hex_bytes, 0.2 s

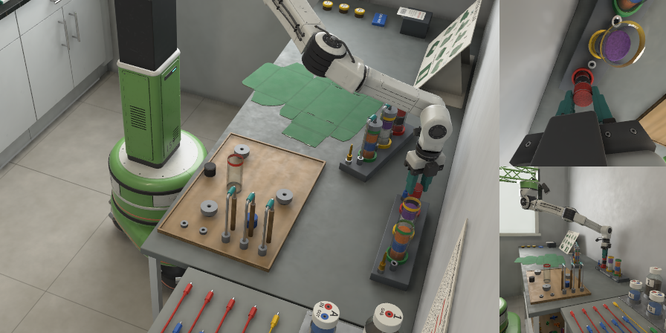R 541 1190 1329, 0 100 0, -96 0 -29, 35. Base. Camera 2121, 4 65 76, 100 -6 0

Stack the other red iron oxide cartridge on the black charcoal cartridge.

8038007FA8008008004C1800800800
